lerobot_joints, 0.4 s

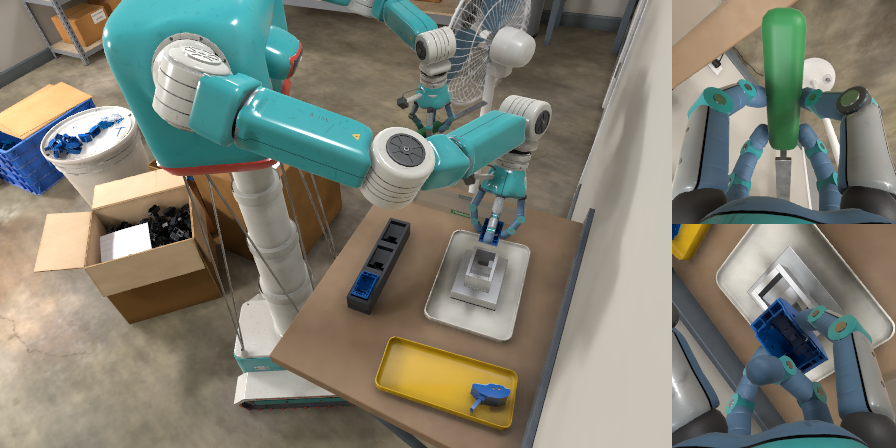R joints 62 29 -60 60 -121 107 153, 513 -273 139, -21 -38 -90, 36 83 -43, 71, tips 0 -102 103, 23 0 125, 0 -17 79, -22 0 125. L joints 62 28 -69 87 -113 86 -127, 450 94 123, 0 0 -100, -96 26 0, 33, tips 0 23 122, 24 0 122, 0 -24 122, -23 0 122. Torso joints 612. Base. Camera 277 -872 813, -7 69 -72, 99 0 -10
{"right_j1.pos": 62.3, "right_j2.pos": 28.6, "right_j3.pos": -60.3, "right_j4.pos": 59.9, "right_j5.pos": -121.4, "right_j6.pos": 107.4, "right_j7.pos": 153.0, "right_grip.pos": 56, "right_thumb_x.pos": 0.0, "right_thumb_y.pos": -101.8, "right_thumb_z.pos": 102.7, "right_index_x.pos": 22.5, "right_index_y.pos": 0.0, "right_index_z.pos": 125.1, "right_middle_x.pos": 0.0, "right_middle_y.pos": -17.2, "right_middle_z.pos": 79.0, "right_ring_x.pos": -22.5, "right_ring_y.pos": 0.0, "right_ring_z.pos": 125.2, "left_j1.pos": 61.6, "left_j2.pos": 27.8, "left_j3.pos": -68.5, "left_j4.pos": 87.1, "left_j5.pos": -113.3, "left_j6.pos": 86.3, "left_j7.pos": -127.0, "left_grip.pos": 26, "left_thumb_x.pos": 0.0, "left_thumb_y.pos": 22.6, "left_thumb_z.pos": 122.3, "left_index_x.pos": 23.8, "left_index_y.pos": 0.0, "left_index_z.pos": 122.1, "left_middle_x.pos": 0.0, "left_middle_y.pos": -24.0, "left_middle_z.pos": 122.2, "left_ring_x.pos": -23.1, "left_ring_y.pos": 0.0, "left_ring_z.pos": 122.0, "t1.pos": 612.4, "forward.pos": 0.0, "left.pos": 0.0, "turn_left.pos": 0.0}

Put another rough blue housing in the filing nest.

{"right_j1.pos": 56.1, "right_j2.pos": 35.5, "right_j3.pos": -55.3, "right_j4.pos": 61.8, "right_j5.pos": -115.0, "right_j6.pos": 102.6, "right_j7.pos": 144.9, "right_grip.pos": 56, "right_thumb_x.pos": 0.0, "right_thumb_y.pos": -101.2, "right_thumb_z.pos": 103.3, "right_index_x.pos": 10.7, "right_index_y.pos": 0.0, "right_index_z.pos": 121.0, "right_middle_x.pos": 0.0, "right_middle_y.pos": -17.3, "right_middle_z.pos": 79.6, "right_ring_x.pos": -10.7, "right_ring_y.pos": 0.0, "right_ring_z.pos": 121.0, "left_j1.pos": 61.5, "left_j2.pos": 27.9, "left_j3.pos": -68.5, "left_j4.pos": 87.1, "left_j5.pos": -113.3, "left_j6.pos": 86.3, "left_j7.pos": -127.1, "left_grip.pos": 14, "left_thumb_x.pos": 1.0, "left_thumb_y.pos": -0.4, "left_thumb_z.pos": 110.2, "left_index_x.pos": -14.2, "left_index_y.pos": -3.0, "left_index_z.pos": 94.1, "left_middle_x.pos": 5.0, "left_middle_y.pos": 13.0, "left_middle_z.pos": 96.2, "left_ring_x.pos": 10.9, "left_ring_y.pos": -3.0, "left_ring_z.pos": 98.1, "t1.pos": 612.5, "forward.pos": 0.0, "left.pos": 0.0, "turn_left.pos": 0.0}
